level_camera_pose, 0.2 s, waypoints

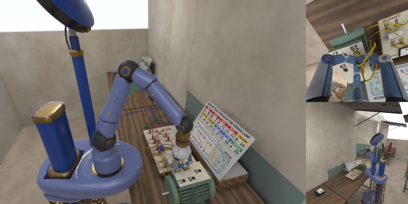R 132 683 590, -1 100 0, 55 1 84, 2, tips 0 -10 132, 8 4 132, -7 4 132. Base. Camera 909, 0 48 88, 100 -1 0
R533671398499600500555501584002t500500500i500500500m500500500 B500500500

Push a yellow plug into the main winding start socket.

R533669398499600499555501584029t500487502i512507500m487508500 B500499500
